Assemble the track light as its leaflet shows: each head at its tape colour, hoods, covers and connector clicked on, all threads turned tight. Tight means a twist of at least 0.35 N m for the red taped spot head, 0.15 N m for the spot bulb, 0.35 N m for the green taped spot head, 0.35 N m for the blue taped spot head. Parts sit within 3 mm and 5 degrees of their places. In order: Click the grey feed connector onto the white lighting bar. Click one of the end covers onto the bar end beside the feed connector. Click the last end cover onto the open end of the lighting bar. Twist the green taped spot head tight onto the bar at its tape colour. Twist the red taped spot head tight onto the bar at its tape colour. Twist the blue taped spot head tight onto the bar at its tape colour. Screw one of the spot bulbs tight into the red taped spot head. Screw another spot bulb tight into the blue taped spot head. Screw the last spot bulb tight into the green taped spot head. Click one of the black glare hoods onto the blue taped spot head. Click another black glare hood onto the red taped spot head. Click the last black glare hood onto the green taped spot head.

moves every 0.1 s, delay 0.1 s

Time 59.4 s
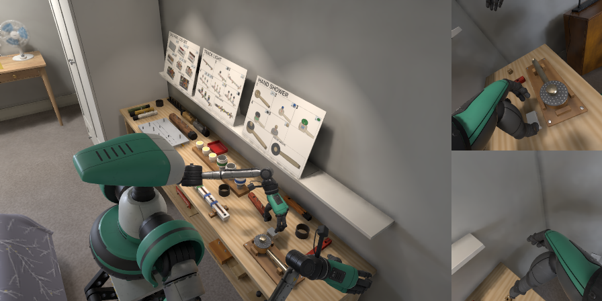C535 R595706391546564561580500440096t515488623i521606624m504606625r487607622l472604602e496722330 L551752472486598490441500581056t515489624i523418626m506418626r490459566l479461559e465717511

hold
L499508502
L499516505500501500500
L501521506e499503500
L503521505e501499500
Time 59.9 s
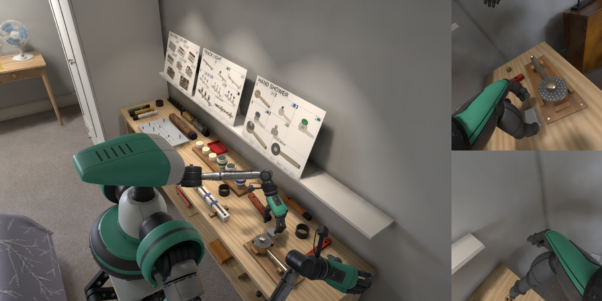C535 R595706391546564561580500440096t515488623i521606624m504606625r487607622l472604602e496722330 L550758473486598490442500581056t515489624i523418626m506418626r490459566l479461559e464719511

L504520504e502497499
L504517503e503495498
L504513503e503496497
L504510503e503497497
L502506501
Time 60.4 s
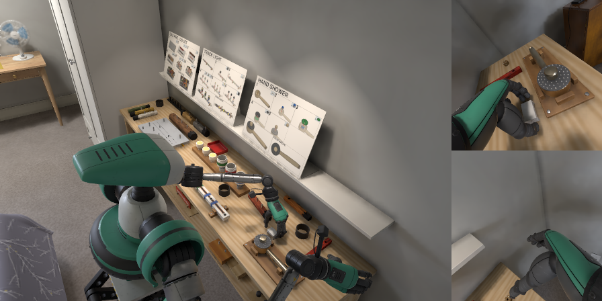C535 R595706391546564561580500440096t515488623i521606624m504606625r487607622l472604602e496722330 L553767475486598490442500581056t515489624i523418626m506418626r490459566l479461559e465717510

L500502501
hold
hold
Lt500497500i500502500m500503500
Lt500492500i500508500m500509500
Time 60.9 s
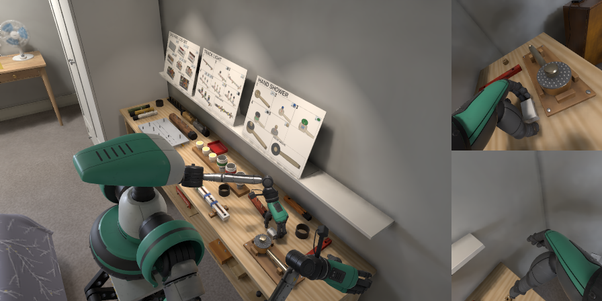C535 R595706391546564561580500440096t515488623i521606624m504606625r487607622l472604602e496722330 L553767475486598490442500581055t515488624i523418626m506418626r490459566l479461559e465717510

Lt500488500i500512500m500512500
Lt500489500i500512500m500513500
Lt500502500i500503500m500500499
L500500500t501484497i499507498m500507497r500500499l500500499
Lt502467490i499514496m499514494r500500497l501500497
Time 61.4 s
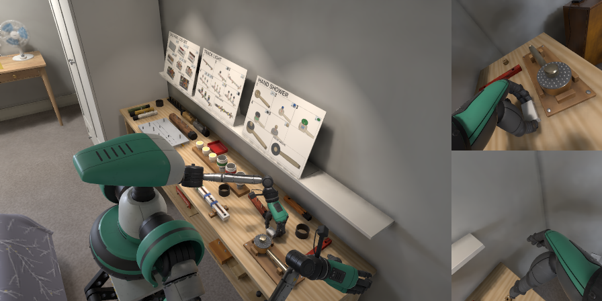C535 R595706391546564561580500440096t515488623i521606624m504606625r487607622l472604602e496722330 L553767475486598490442500581040t515483625i523428626m506427625r490459565l479461559e465717510

Lt504455482i498521493m499520492
L500498500t504457483r500500497l501499497
L497489502500495500500t504457483i497524493m499523492r500500497l501499497
L494480505500489500500m499523491
L491478510500485500500r500500497l500500498
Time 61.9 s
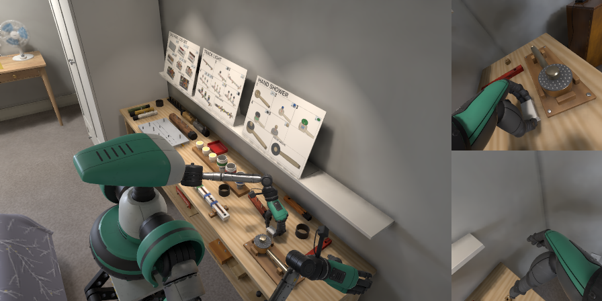C535 R595706391546564561580500440096t515488623i521606624m504606625r487607622l472604602e496722330 L552763476487599489435500576038t515480624i523428626m505427625r490459561l480460554e463718515

L488481514499483500500
L487484517499482500500r500499497l500500498
L486487519499482500500
L486488520500482500500
L486489520500482500500r499499499l500499499e477498523
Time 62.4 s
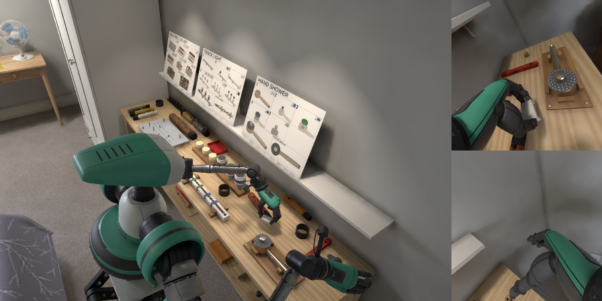C535 R595706391546564561580500440096t515488623i521606624m504606625r487607622l472604602e496722330 L545755485492599485414500551038t515480624i523428626m505427625r491459557l479460552e450720530

L486490520499482500500e477496521
L485491521499482501500
L486491521500482501500
L486492522500482500500m500522492r500499499l500499499
L486492522500482500500
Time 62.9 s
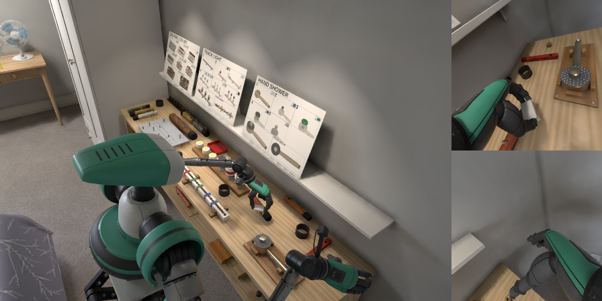C535 R595706391546564561580500440096t515488623i521606624m504606625r487607622l472604602e496722330 L538750497497598483402501519038t515480624i523428626m505427625r490458556l478459551e438718540

L486493522500482501500
L486493521500483501500
L486493521500483500500
L486492521500482500500
L485493521500482501500
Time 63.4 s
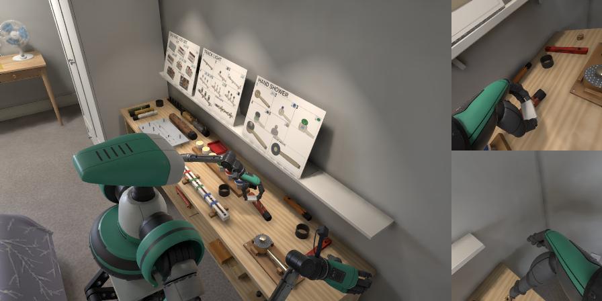C535 R595706391546564561580500440096t515488623i521606624m504606625r487607622l472604602e496722330 L531746509503598483401501485038t515480624i523428626m505427625r490457556l478458551e428717545

L486493521500482501500
L486493522500482500500
L486492522500482500500
L486493521500482500500
L486493520500483501500e490493505
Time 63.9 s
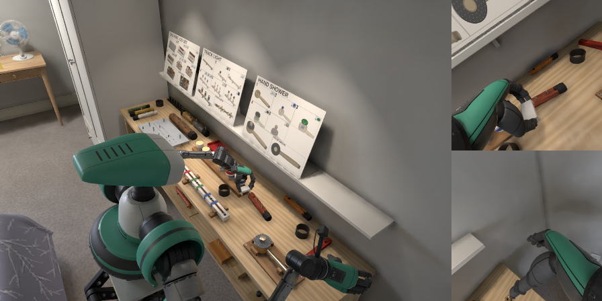C535 R595706391546564561580500440096t515488623i521606624m504606625r487607622l472604602e496722330 L523742520509598484412500452038t515480624i523428626m505427625r490457556l478458551e420716548

L487493519500484501500
L493495512500490500500
hold
L500500500
hold
B499500500
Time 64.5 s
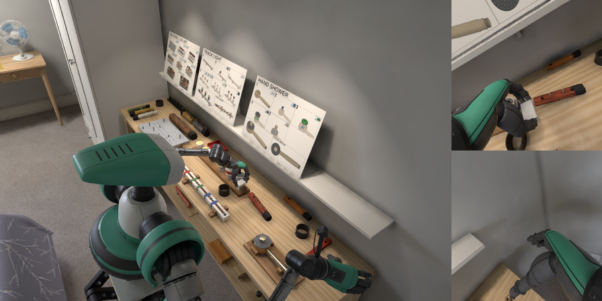C535 R595706391546564561580500440096t515488623i521606624m504606625r487607622l472604602e496722330 L520740526511598486420500439038t515480624i523428626m505427625r490457556l478458551e418714549

B491500499
B476501498
B462503497
B452503496
B449503496
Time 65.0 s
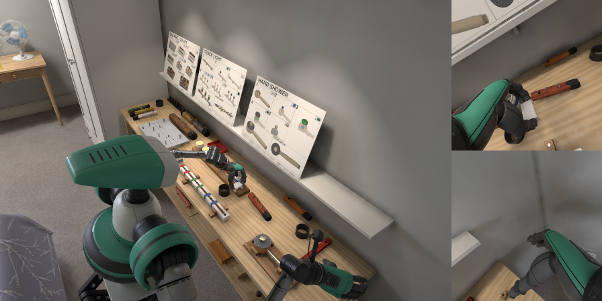C535 R585707384546565561580500440096t515488623i521606624m504606625r487607622l472604602e482722322 L511741519510598485420500440038t515480624i523428626m505427625r490457556l478458551e406714542

Lt503457483 B453503496
B463503497
B477502498
hold
hold
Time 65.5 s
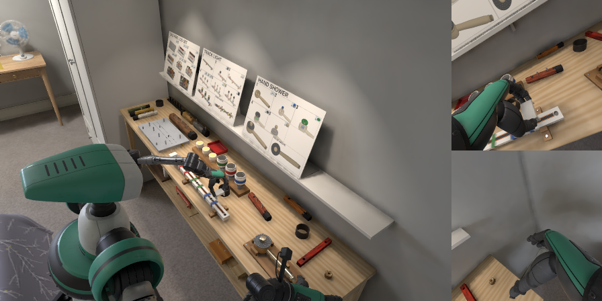C535 R565706372547564560579500439096t515488623i521606624m504606625r487607622l472604602e467722313 L494740508511598486419501441038t515480624i523428626m505427625r490457556l478458551e392714534

hold
hold
hold
hold
L500500500
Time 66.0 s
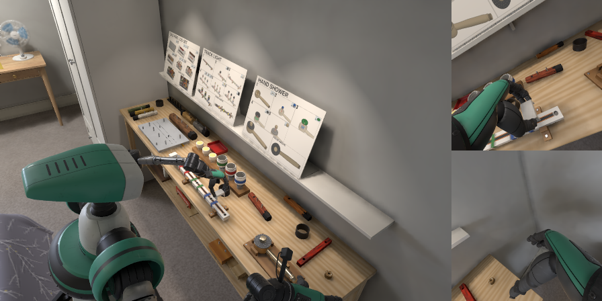C535 R566706373547564560579500439096t515488623i521606624m504606625r487607622l472604602e467722313 L494740509511598486419500441038t515480624i523428626m505427625r490457556l478458551e393714534

hold
hold
hold
L499512499
L499524498
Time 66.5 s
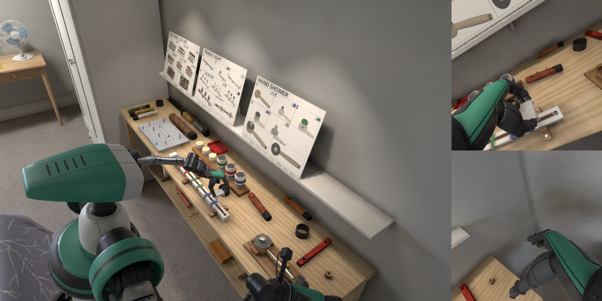C535 R567706373547564560579500439096t515488623i521606624m504606625r487607622l472604602e467722313 L494741509511598486419500441038t515480624i523428626m505427625r490457556l478458551e392715534

L499528499
L499525499
L499515499
hold
hold
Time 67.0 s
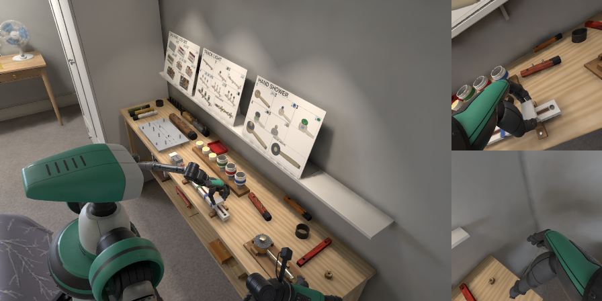C535 R567706373547564560579500439096t515488623i521606624m504606625r487607622l472604602e467722313 L494752508511598485419500441038t515480624i523428626m505427625r490457556l478458551e390719533

hold
L500500500
L504502495
L511505484501500501500
L516507477
L518507476501501500500
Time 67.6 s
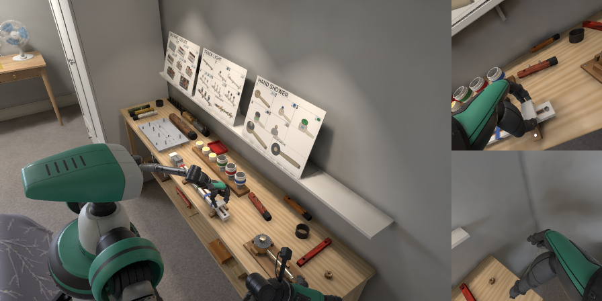C535 R566706373547564560579500439096t515488623i521606624m504606625r487607622l472604602e467722313 L498754502510599486419500441038t515480624i523428626m505427625r490457556l478458551e396721530

L513504483
L505502492
Le501497501
hold
hold
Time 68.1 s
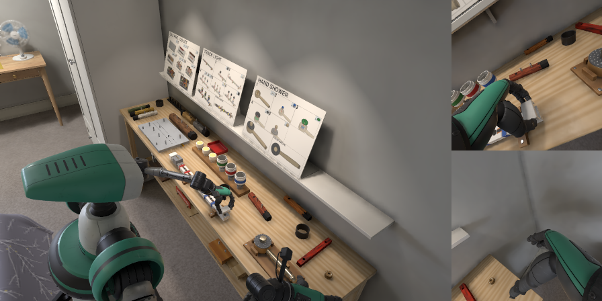C535 R566706373547564560579500439096t515488623i521606624m504606625r487607622l472604602e467722313 L501756498510599487419500442038t515480624i523428626m505427625r490457556l478458551e401721529

L500500500
L500501500
L500503500
L500505500499500500500
L500505500
L500505500
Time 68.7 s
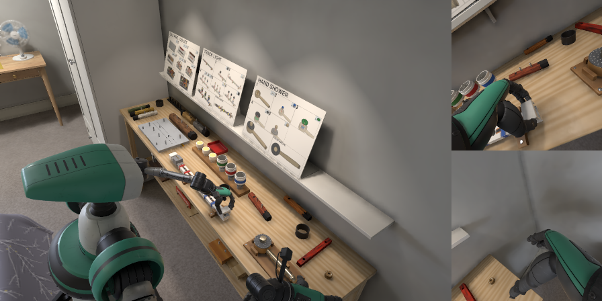C535 R567706373547564560579500439096t515488623i521606624m504606625r487607622l472604602e467722313 L501757498510598486419500442038t515480624i523428626m505427625r490457556l478458551e400722528

L500505500
L500505500
L500505500
L500505500
L500505500
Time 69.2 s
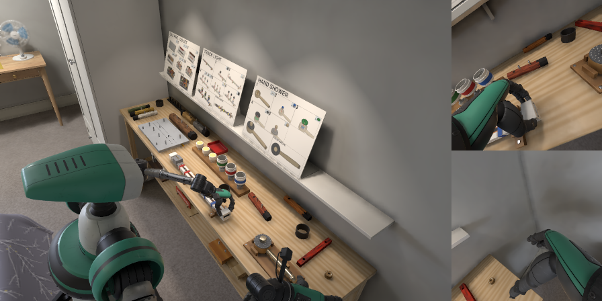C535 R567706373547564560579500439096t515488623i521606624m504606625r487607622l472604602e467722313 L501760498510598486419500442038t514480624i523428626m505427625r490457556l478458551e400723528

L500505500
L500505500
L500505500
L500505500
L500507500
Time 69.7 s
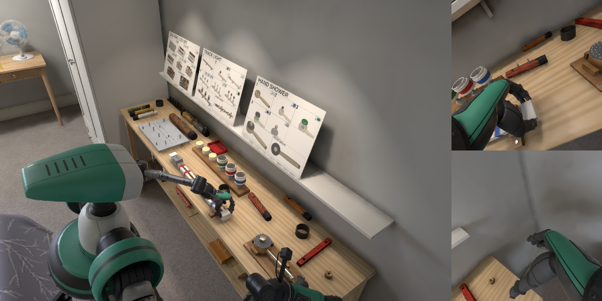C535 R566706373547564560579500439096t515488623i521606624m504606625r487607622l472604602e467722313 L501762498510598486419500442037t514480624i523428626m505427625r490457556l478458551e399724528

L500509500
L500511500
L500513501
L500515500
L500517500t505457483
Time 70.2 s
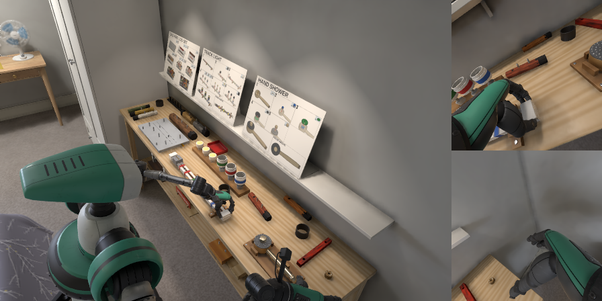C535 R566706373547564560579500439096t515488623i521606624m504606625r487607622l472604602e467722313 L501763498511598486419501442037t514481624i523429626m505428625r490457556l478458551e399724527

L501501501500500501500
hold
L501502500
hold
hold
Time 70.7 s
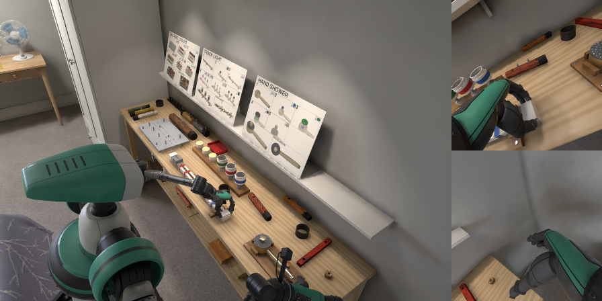C535 R567706373547564560579500439096t515488623i521606624m504606625r487607622l472604602e467722313 L502762498510598486419500442038t514481624i523429626m505429625r490457556l478458551e399724528

hold
L499501500t502474494i499513497m500512496
L499500500t500497500i500501500m500501500
L500499499t500501500i500499500m500499500
L499496500499500500500t500501500i500499500m500499500
L498485502499498499500t500501500i500499500m500499500
